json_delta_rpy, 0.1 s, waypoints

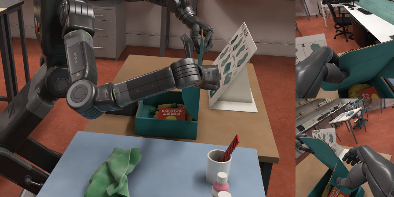R 360 -489 1008, 13 86 -50, 99 -15 0, 50, tips 14 14 124, 21 79 126, 4 79 125, -13 80 122, -28 82 109. L 460 -310 1028, -29 -53 -80, -87 49 0, 0, tips 15 -39 124, 18 -51 126, 4 -51 124, -12 -51 120, -28 -50 109. Base. Camera -210 -1507 1468, 33 84 -43, 94 -35 3

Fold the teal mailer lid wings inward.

{"right": {"position": {"x": 6.4, "y": 14.3, "z": -0.4}, "rotation": {"roll": 0.1, "pitch": 0.1, "yaw": -5.0}, "thumb": {"thumb_x": 0.9, "thumb_y": 0.3, "thumb_z": 0.2}, "index": {"index_x": 0.0, "index_y": -0.1, "index_z": 0.2}, "middle": {"middle_x": 0.0, "middle_y": -0.4, "middle_z": 0.4}, "ring": {"ring_x": 0.0, "ring_y": -0.5, "ring_z": 0.0}, "little": {"little_x": -0.2, "little_y": -0.5, "little_z": 0.0}}, "left": {"position": {"x": -0.1, "y": 0.1, "z": -0.1}, "rotation": {"roll": 0.2, "pitch": -0.1, "yaw": -0.1}, "thumb": {"thumb_x": 2.0, "thumb_y": -23.0, "thumb_z": -9.2}, "index": {"index_x": 0.9, "index_y": 15.9, "index_z": -6.0}, "middle": {"middle_x": 0.5, "middle_y": 4.7, "middle_z": -2.3}, "ring": {"ring_x": 0.6, "ring_y": 1.4, "ring_z": -0.1}, "little": {"little_x": 1.1, "little_y": 0.3, "little_z": -0.1}}, "base": {"forward": 0.1, "left": 0.1, "turn_left": 0.0}}
